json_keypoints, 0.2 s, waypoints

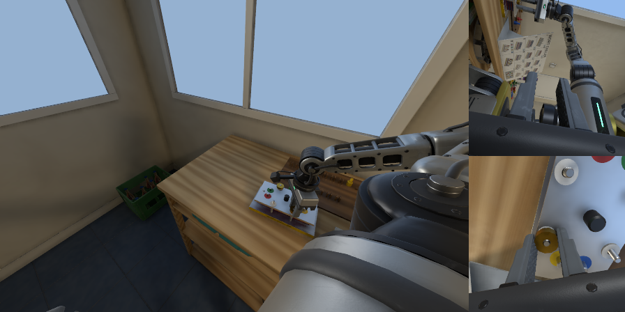R 209 -425 865, 0 0 -100, 74 -67 0, 25. L 302 102 1001, -32 -95 0, -1 0 100, 25. Base. Camera 105 -58 1323, 60 -54 -59, -67 -75 0
{"right": {"points": [209.0, -424.6, 984.6, 192.2, -409.6, 864.6, 225.5, -440.0, 864.6]}, "left": {"points": [339.9, 215.9, 1000.9, 301.8, 102.2, 1023.4, 302.1, 102.0, 978.7]}, "base": [0.0, 0.0, 0.000]}

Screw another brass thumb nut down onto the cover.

{"right": {"points": [209.1, -424.7, 983.6, 186.6, -404.8, 863.6, 231.3, -444.9, 863.6]}, "left": {"points": [339.9, 215.6, 1001.1, 301.8, 101.8, 1023.6, 302.1, 101.7, 978.8]}, "base": [-0.1, 0.0, 0.000]}
